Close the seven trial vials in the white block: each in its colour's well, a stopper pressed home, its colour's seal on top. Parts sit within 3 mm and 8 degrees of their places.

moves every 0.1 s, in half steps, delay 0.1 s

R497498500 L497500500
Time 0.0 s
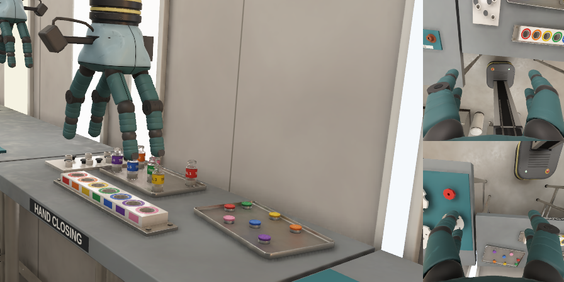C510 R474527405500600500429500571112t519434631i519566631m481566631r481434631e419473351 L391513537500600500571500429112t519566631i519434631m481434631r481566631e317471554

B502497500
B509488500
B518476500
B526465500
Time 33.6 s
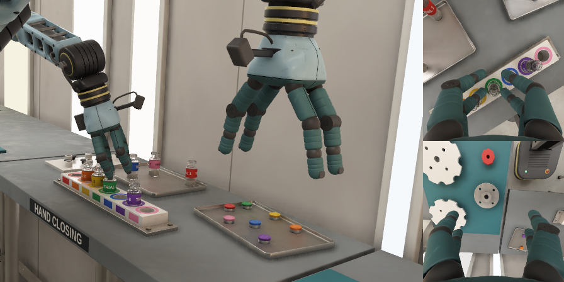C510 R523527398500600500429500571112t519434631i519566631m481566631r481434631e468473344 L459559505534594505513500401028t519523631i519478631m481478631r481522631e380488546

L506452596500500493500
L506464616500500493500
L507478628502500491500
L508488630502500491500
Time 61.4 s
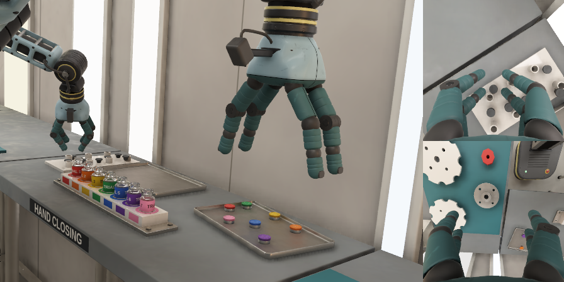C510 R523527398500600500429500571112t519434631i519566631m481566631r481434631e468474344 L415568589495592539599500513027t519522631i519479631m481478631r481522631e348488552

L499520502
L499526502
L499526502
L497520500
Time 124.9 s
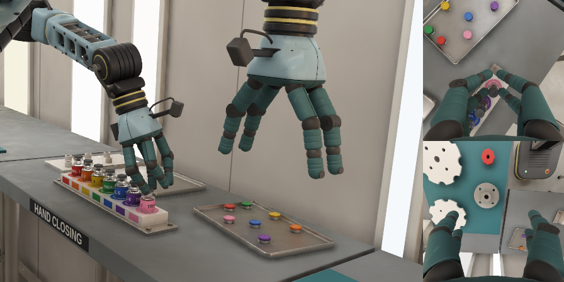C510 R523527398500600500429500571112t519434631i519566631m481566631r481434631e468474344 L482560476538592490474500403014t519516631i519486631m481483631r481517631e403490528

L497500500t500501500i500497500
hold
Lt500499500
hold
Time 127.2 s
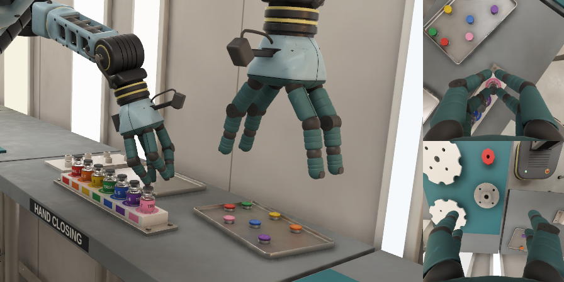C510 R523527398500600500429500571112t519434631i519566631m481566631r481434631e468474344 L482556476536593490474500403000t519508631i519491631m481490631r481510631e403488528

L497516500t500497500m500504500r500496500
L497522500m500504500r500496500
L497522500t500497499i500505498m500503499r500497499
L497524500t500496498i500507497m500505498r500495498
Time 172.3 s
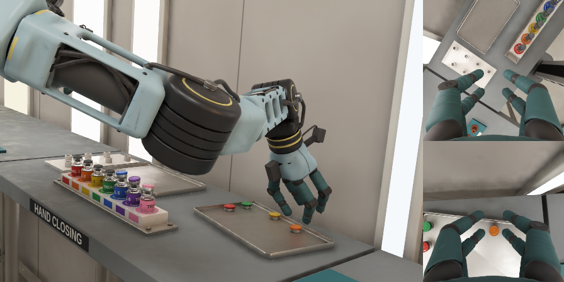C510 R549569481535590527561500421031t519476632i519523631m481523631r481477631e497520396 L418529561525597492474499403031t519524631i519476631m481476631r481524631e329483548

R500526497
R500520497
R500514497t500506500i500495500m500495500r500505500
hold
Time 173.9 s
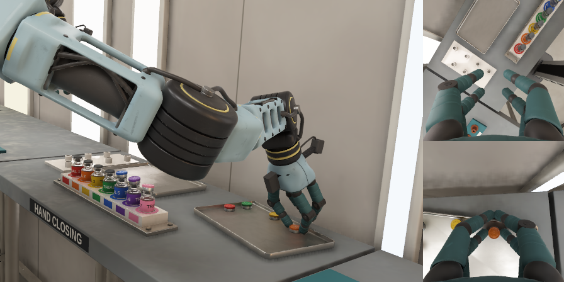C510 R548573481535590527561500421000t519495631i519508631m481519631r481483631e496522397 L418529561525597492474499403031t519524631i519476631m481476631r481524631e329483548

Rt500504499i500495498m500495499r500506499
Rt500504499m500495499
hold
R500496497
R500488497i500494498e504490501
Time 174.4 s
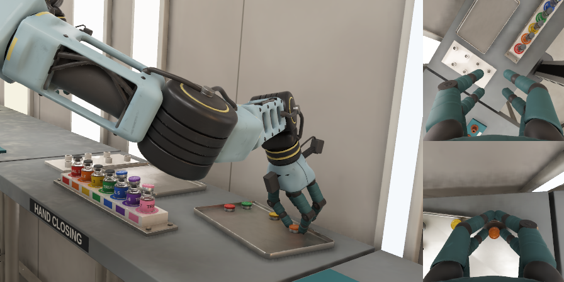C510 R548573481535590527561500421000t519496631i519509631m481519631r481484631e496522396 L418529561525597492474499403031t519524631i519476631m481476631r481524631e329483548

R489474502500498500500
R470454510500494500500
R442444521500488500500t500503499i500495498
R412442534500482500500
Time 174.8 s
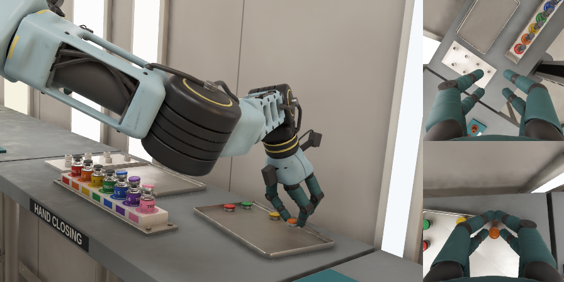C510 R545568482534590528563500422000t519496631i519508631m481519631r481484631e497520395 L418529560525597492474499403031t519524631i519476631m481476631r481524631e329483548

R389448545499480502500t500503498
R376456550499478502500
R369464552499478502500t500502498e500502527
R366470553499476502500i500496498
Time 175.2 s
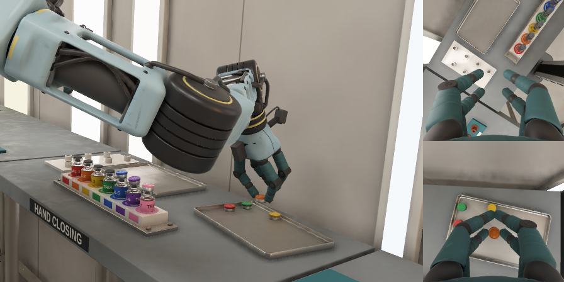C510 R527561490531590531571500430000t519496631i519508631m481519631r481484631e497520397 L418529561525597492474499403031t519524631i519476631m481476631r481524631e329483548

R365474551499476502500
R363476553500476503500
R363480553502476501500
R365482551502476501500
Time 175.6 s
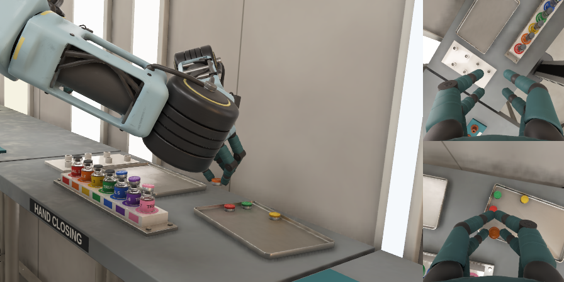C510 R505557499526590535580500440000t519495630i519508631m481519631r481484631e496522404 L418529561525597492474499403031t519524631i519476631m481476631r481524631e329483548

R365482551500476500500e487510568
R365484551500478500500e482508574
R365486551500478500500e479506579
R365488551500476503500
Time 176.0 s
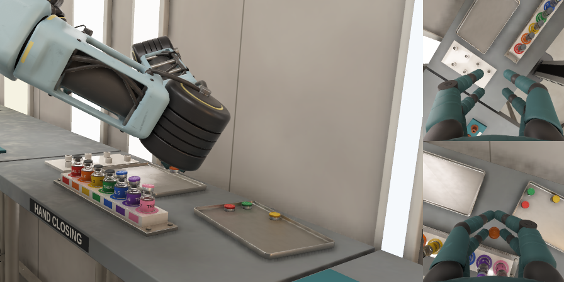C510 R484554507522590537587499450000t519495630i519508631m481519631r481484631e494523415 L418529561525597492474499403031t519524631i519476631m481476631r481524631e329483548

R366490553502476501500
R365492551502476501500t500502499
R365494551502476501500
R365496551500476500500e448500586
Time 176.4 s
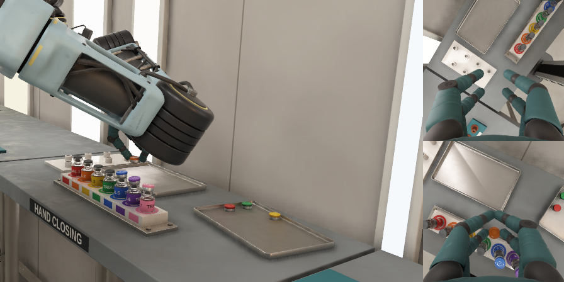C510 R462553516517590540593500462000t519495631i519508631m481519631r481484631e487525429 L418529561525597492474499403031t519524631i519476631m481476631r481524631e329483548

R373500547502478501500e449498579
R387504541502482501500i500497498
R416510530502486501500
R451512516
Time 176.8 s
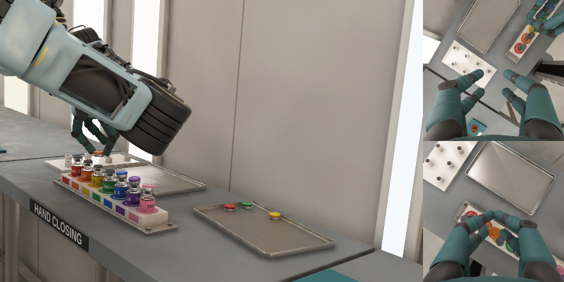C510 R444554524512590542596500472000t519495630i519508630m481519631r481484631e480525440 L418529561525597492474499403031t519524631i519476631m481476631r481524631e329483548

R476510505
hold
R497504498
hold
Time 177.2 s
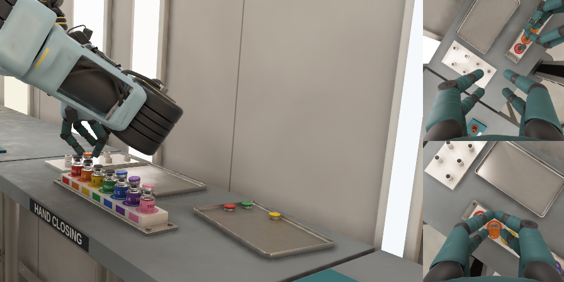C510 R441555525511590542596500474000t519495630i519508630m481519631r481484631e478526442 L418529561525597492474499403031t519524631i519476631m481476631r481524631e330483548

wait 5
R502498497
hold
hold
R501498496i500497499
hold
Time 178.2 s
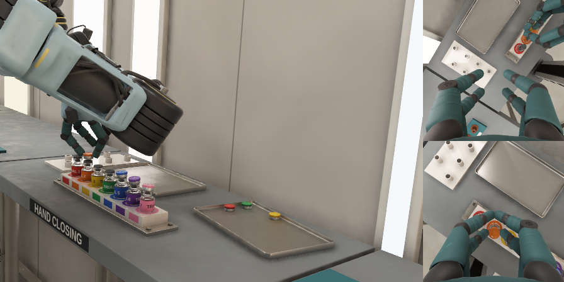C510 R441555525511590542596500474000t519495630i519508630m481519631r481484631e478526441 L418529561525596492474499403031t519524631i519476631m481476631r481524631e329483548

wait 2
R501500496
R499502494
R499506494
R499510494
R501512496
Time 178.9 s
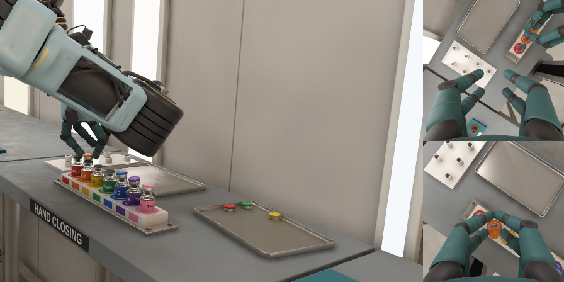C510 R441556524511590542596500474000t519495630i519508630m481519631r481484631e478526441 L418529561525596492474499403031t519524631i519476631m481476631r481524631e329483548

R500512497
R501512498
R500510497
R500510497t500497500i500501500m500496499r500503499
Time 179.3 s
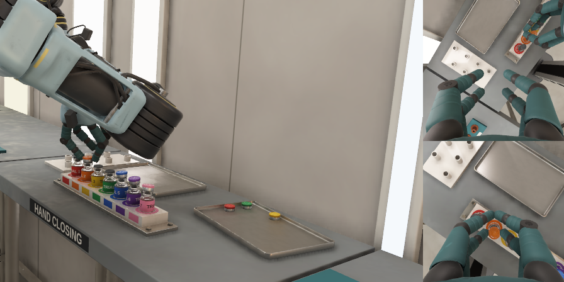C510 R441558524511590542596500474000t519495630i519508630m481519631r481484631e478527441 L418529561525596492474499403031t519524631i519476631m481476631r481524631e329483548

Rt500489501i500508501m500499500r500499500
R501506498t500484501i500513501m500501500r500496500
hold
Rm500501500r500497500
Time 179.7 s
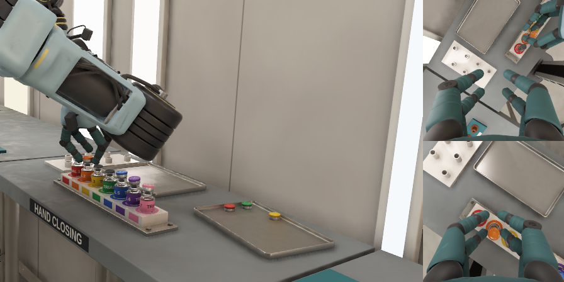C510 R441559524511590542596500474021t519481631i519518631m481520631r481481631e478527440 L418529561525596492474499403031t519524631i519476631m481476631r481524631e330483548

Ri500503500r500499500
hold
hold
R500480497t500501500i500499500
R505462496t500498500i500502500m500504500r500497500
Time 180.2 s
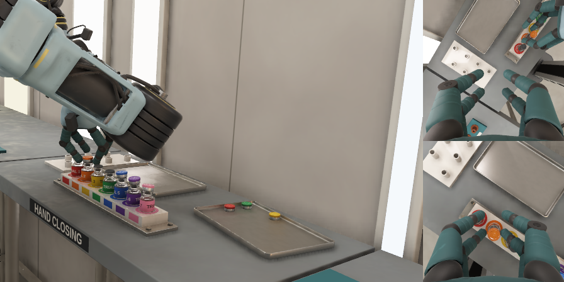C510 R441559524511590542596500474026t519479631i519521631m481520631r481480631e478527440 L418529561525596492474499403031t519524631i519476631m481476631r481524631e329483548

R530448493
R563450489m500503500e534474481
R599466484e548476459
R624482480
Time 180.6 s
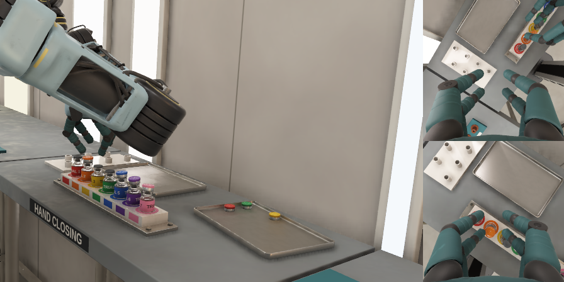C510 R446552524511590542597500474030t519477631i519523631m481523631r481477631e482524438 L418529561525596492474499403031t519524631i519476631m481476631r481524631e329483548

R638496478
R644506477
R644512477
R647514477
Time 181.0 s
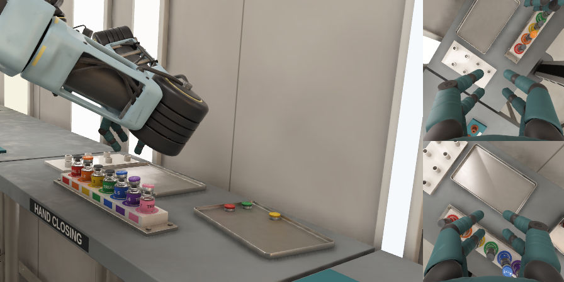C510 R468552521511590542597501474030t519477631i519523631m481523631r481477631e490523427 L418529561525596492474499403031t519524631i519476631m481476631r481524631e329483548

R647518477e530486443
R647520477
R647522477501500498500
R644526477
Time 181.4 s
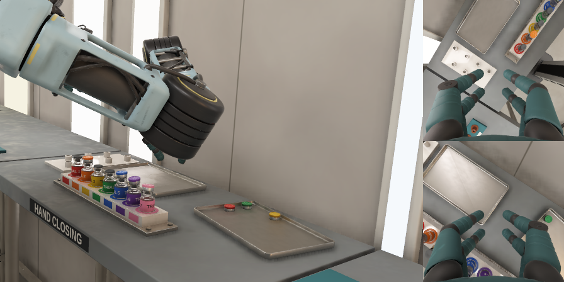C510 R491555518511590542597500474030t519477631i519523631m481524631r481477631e494521419 L418529561525596492474499403031t519524631i519476631m481476631r481524631e329483548

R642530476
R638536478
R627542480
R608546483
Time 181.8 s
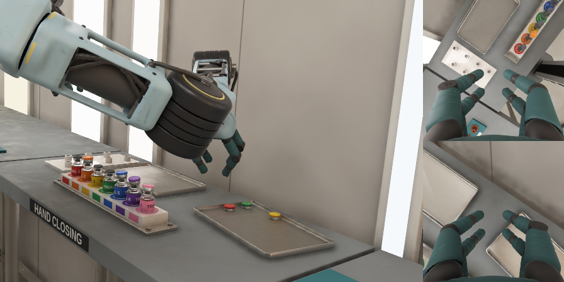C510 R514560514511590542597501474030t519477631i519523631m481524631r481477631e495520416 L418529561525596492474499403031t519524631i519476631m481476631r481524631e329483548

R572546486
R540538493
R515526496
hold
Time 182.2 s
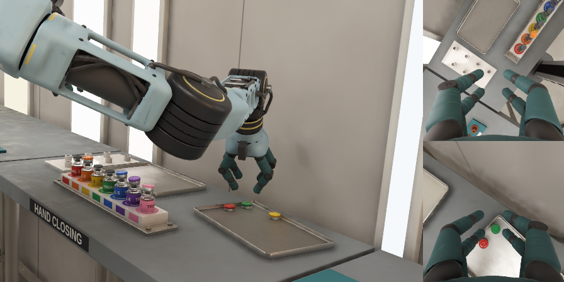C510 R526567513511590542597501474030t519477631i519523631m481524631r481477631e494521417 L418529561525597492474499403031t519524631i519476631m481476631r481524631e329483548

R500504497
hold
hold
R523504492
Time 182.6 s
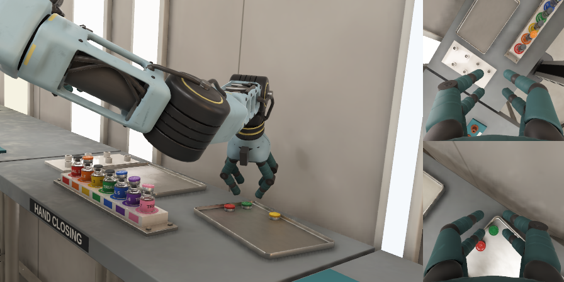C510 R526568513511590542597500474030t519477631i519523631m481524631r481477631e494521417 L418529561525597492474499403031t519524631i519476631m481476631r481524631e329483548

R545508486
R545512486
R529514491
R511514496
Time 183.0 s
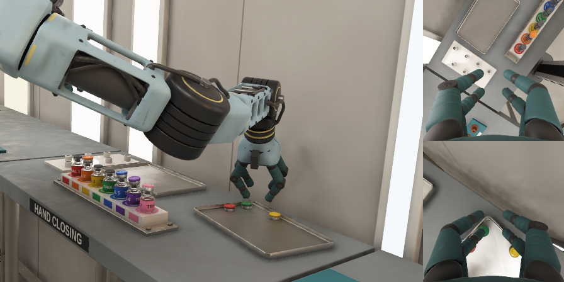C510 R532570511511590542597500474030t519477631i519523631m481524631r481477631e494521418 L418529561525597492474499403031t519524631i519476631m481476631r481524631e329483548

R502510497
R500506493
R502502487
R504502481
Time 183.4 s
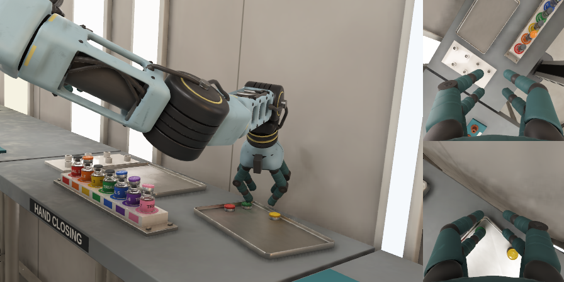C510 R533571511511590542597500474030t519477631i519523631m481524631r481477631e494521417 L418529561525596492474499403031t519524631i519476631m481476631r481524631e329483548

R505502476r500499500
R507502478
R504500481
R502494487
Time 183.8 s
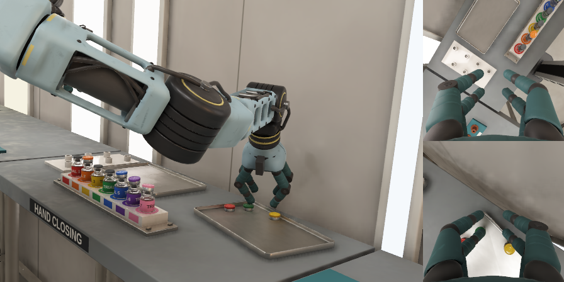C510 R534571508511590542597500474030t519477631i519523631m481524631r481477631e495521415 L418529561525596492474499403031t519524631i519476631m481476631r481524631e329483548

R498488493e506490495
R476484502
R456482509
R456486509
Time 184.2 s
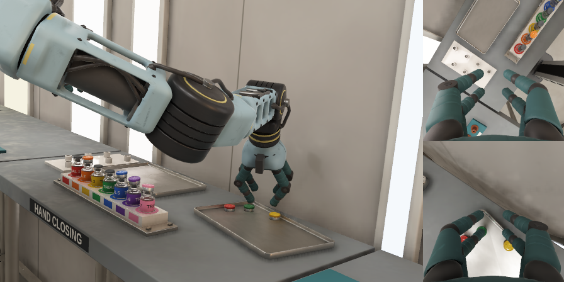C510 R531569508512590542597500474030t519477631i519523631m481524631r481476631e496521413 L418529561525597492474499403031t519524631i519476631m481476631r481524631e329483548

R471490506
hold
hold
hold
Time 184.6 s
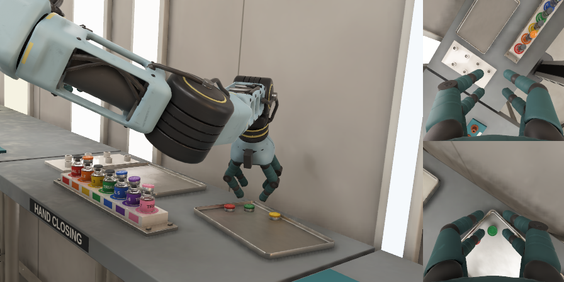C510 R528568509511590542597500474030t519477631i519523631m481524631r481476631e496521413 L418529561525597492474499403031t519524631i519476631m481476631r481524631e329483548

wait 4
R497498498
hold
hold
hold
R498504499496508502500t500501500i500499500
R500510500490514503500t500505499i500494499m500494499r500506499
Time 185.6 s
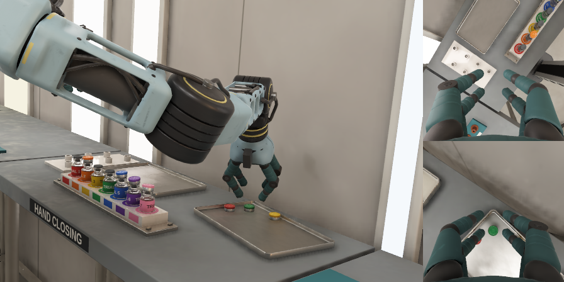C510 R528568509512590542596500473030t519477631i519523631m481524631r481476631e496521413 L418529561525597492474499403031t519524631i519476631m481476631r481524631e329483548

R499516502486520505500t500503500i500498500m500497500r500503500
R499518502486522505500t500504499i500494499m500495499r500505499
R498520499490516503500t500499500i500501500m500500501r500500501
R498520499t500499500i500501500
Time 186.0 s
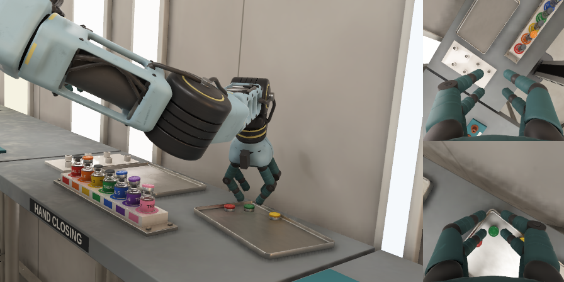C510 R528571509513593534593500463022t519481631i519519631m481519631r481480631e494521417 L418529561525597492474499403031t519524631i519476631m481476631r481524631e329483548

R498518496
R500514497t500504500i500495500m500495500r500505500
Ri500495500m500494500r500506500
R498504499t500505500m500494499
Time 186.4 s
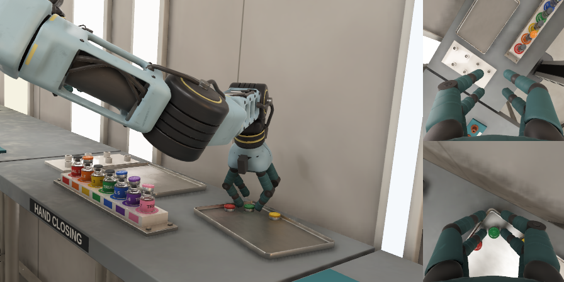C510 R528574509514593533592500462018t519482631i519517631m481518632r481482632e494521418 L418529561525597492474499403031t519524631i519476631m481476631r481524631e329483548

Rt500505500i500495500m500499499r500501499
Rt500505500i500495500m500499499r500500499
Rt500505500i500495500
Rt500505500i500495500m500499500
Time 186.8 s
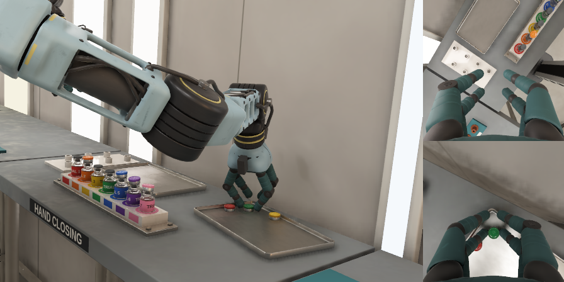C510 R528574509514593533592500462007t519488631i519512631m481518631r481482631e494521418 L418529561525597492474499403031t519524631i519476631m481476631r481524631e329483548

Rt500505500i500495500m500499500
Rt500505500i500495500m500500501
Rt500505500i500495500m500499500
Rt500501499i500497499m500496499r500503499
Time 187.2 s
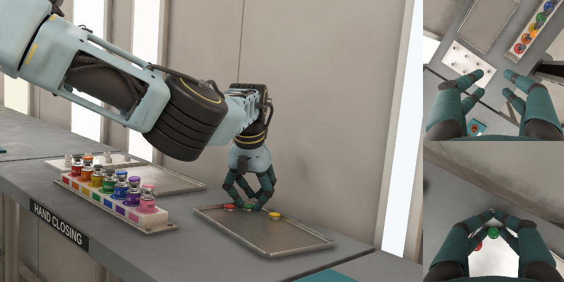C510 R528574509514593533592500462000t519494631i519507632m481518631r481482631e494521418 L418529561525596492474499403031t519524631i519476631m481476631r481524631e329483548

R500502497t500503497i500493496m500491497r500508497
Rt500501498i500496497m500495498r500505498
Ri500497498r500505499
hold
hold
hold
Rr500504499
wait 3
R500492497
R495482496
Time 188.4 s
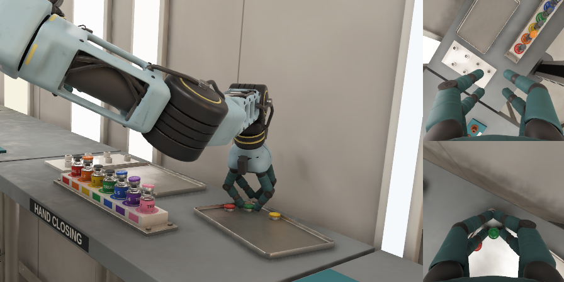C510 R528574509514593533592500462000t519493630i519506630m481517631r481483631e494521418 L418529561525596492474499403031t519524631i519476631m481476631r481524631e329483548

R480458497500498500500
R457438498500494500500
R425430497500490500500
R394432496500486500500
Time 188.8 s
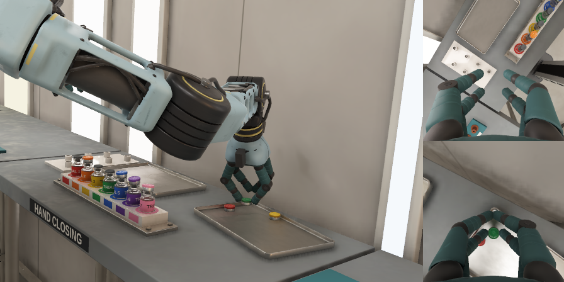C510 R524568509513593534593500463000t519493630i519506630m481517631r481483631e495520416 L418529561525597492474499403031t519524631i519476631m481476631r481524631e329483548

R369442495500486500500e506496485
R358452494499486502500
R350462494499484502500
R348468494499484502500
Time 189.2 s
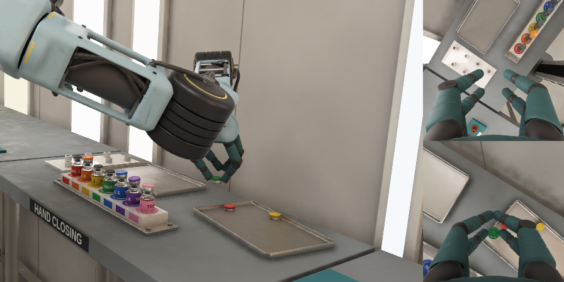C510 R504558509511593535595499470000t519493630i519506630m481517631r481483631e496520414 L418529561525597492474499403031t519524631i519476631m481476631r481524631e329483548

R348474494499484502500
R345478494499484502500
R345484494499484502500
R348490494499484502500e481512543
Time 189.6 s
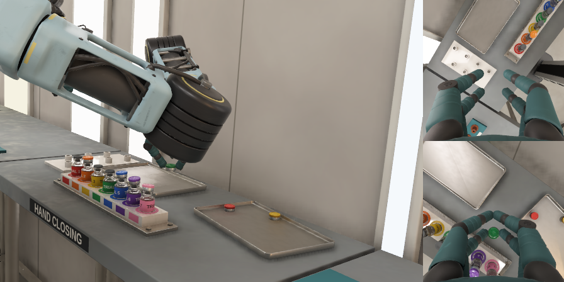C510 R480554508509593535598499478000t519493630i519506630m481517631r481483631e494522418 L418529561525597492474499403031t519524631i519476631m481476631r481524631e329483548

R363498493500486503500
R386504495500488503500
R424510496
R458512496
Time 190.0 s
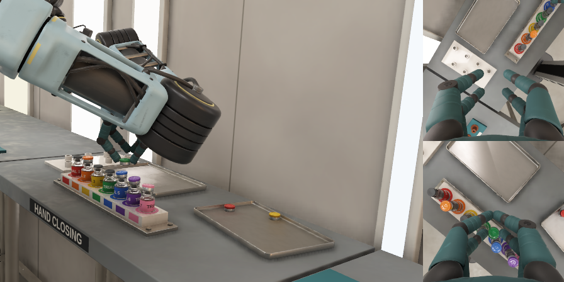C510 R459554508505593536599500486000t519493630i519506630m481517631r481483631e491524424 L418529561525597492474499403031t519524631i519476631m481476631r481524631e329483548

R484510495500498500500
hold
hold
R500500497
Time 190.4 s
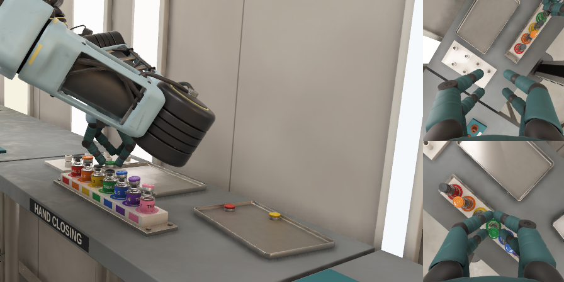C510 R456556507505593535599500487000t519493630i519506630m481517631r481483631e490525424 L418529561525597492474499403031t519524631i519476631m481476631r481524631e329483548

hold
hold
hold
hold
R501500498
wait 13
R499500494
R499502494
R499506494
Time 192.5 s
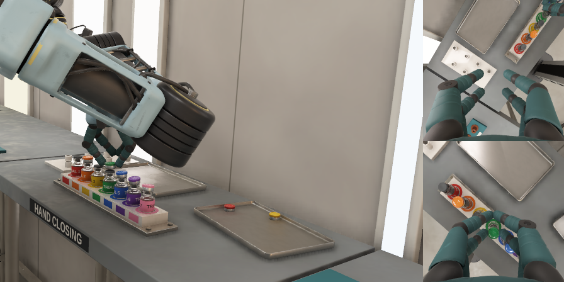C510 R456556507505593535599500487000t519493630i519506630m481517631r481483631e490525424 L418529561525596492474499403031t519524631i519476631m481476631r481524631e329483548

R501510496
R501512496
R500512497
R500510497
